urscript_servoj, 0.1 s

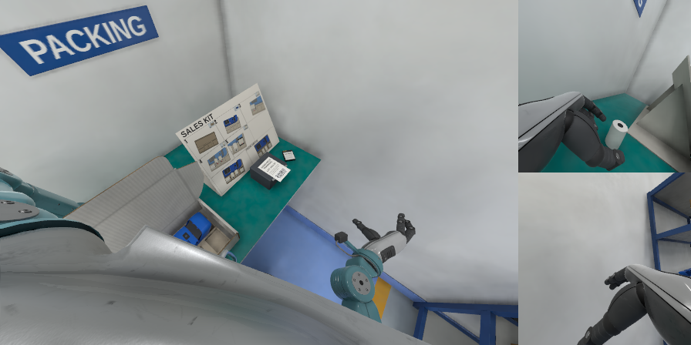R joints -22 5 -20 116 97 53 -48, 400 -243 152, 86 -1 -50, 25 -87 43, 96, tips 15 -12 123, 21 106 124, 4 106 125. L joints 32 76 -115 68 82 68 81, 304 531 74, 58 -67 -46, -77 -63 -6, 40, tips 15 -9 124, 15 -84 125, 6 -44 74. Torso joints 403. Base. Head 20 54. Camera 107 25 650, 55 20 -81, 34 -94 0
servoj([-0.3786, 0.0844, -0.3476, 2.0270, 1.6878, 0.9193, -0.8430]) # right
rq_move(0) # right
set_thumb([0.015, -0.012, 0.123]) # right
set_index([0.021, 0.106, 0.124]) # right
set_middle([0.004, 0.106, 0.125]) # right
servoj([0.5618, 1.3302, -2.0055, 1.1838, 1.4292, 1.1782, 1.4135]) # left
rq_move(148) # left
set_thumb([0.015, -0.009, 0.124]) # left
set_index([0.015, -0.084, 0.125]) # left
set_middle([0.006, -0.044, 0.074]) # left
set_torso([0.403])
set_base([0.000, 0.000, 0.0000])
set_head([0.3506, 0.9479])

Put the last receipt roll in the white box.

servoj([-0.3786, 0.0847, -0.3474, 2.0267, 1.6874, 0.9192, -0.8421]) # right
servoj([0.5224, 1.2558, -1.9789, 1.1445, 1.5501, 1.1665, 1.4801]) # left
rq_move(149) # left
set_base([0.000, 0.000, 0.0005])
